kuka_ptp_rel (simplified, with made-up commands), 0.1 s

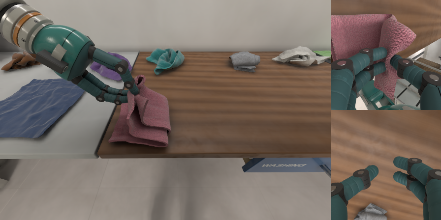R joints 81 90 -77 108 97 -77 -74, 420 -380 942, 0 0 -100, -34 94 0, 20, tips 0 -19 145, 12 19 147, -12 18 146. L joints 64 67 -71 114 -72 38 -49, 395 81 882, 0 -72 -69, 0 -69 72, 3, tips 0 14 147, 12 -7 146, -12 -6 146. Torso joints 478. Base. Head 0 45. Camera 189 0 1034, 71 0 -71, 0 -100 0

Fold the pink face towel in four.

L: PTP_REL {A1 -2.11, A2 -0.13, A3 1.21, A4 -1.07, A5 2.26, A6 0.07, A7 -3.79}
L: GRIP(0.0)
